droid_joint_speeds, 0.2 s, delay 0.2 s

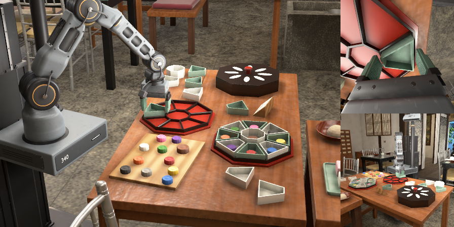R joints -58 29 111 0 40 -47, 289 364 42, 0 0 -100, -97 -26 0, 83. Torso joints 382. Base. Camera 1210 -1134 834, -45 79 -42, 87 49 -2

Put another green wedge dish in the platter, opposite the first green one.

[0.00, -0.09, -0.03, 0.00, 0.12, 0.00, 0.12, 0.000, 0.000, 0.000, 0.00]
